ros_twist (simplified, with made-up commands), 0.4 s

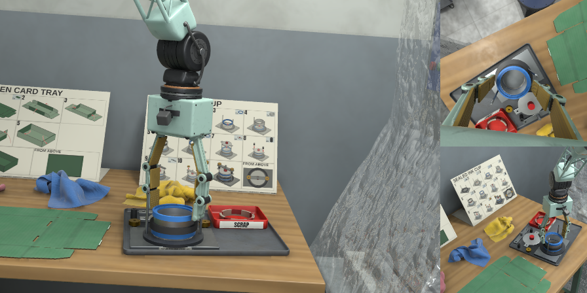R 651 -533 88, 0 0 -100, 52 85 0, 109. Camera -554 -596 451, 98 -2 -18, -1 -100 7

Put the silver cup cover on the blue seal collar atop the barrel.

twist: {linear: {x: 0.000, y: 0.001, z: 0.030}, angular: {x: 0.00, y: 0.00, z: 0.02}}
gripper: {position: 0.109}
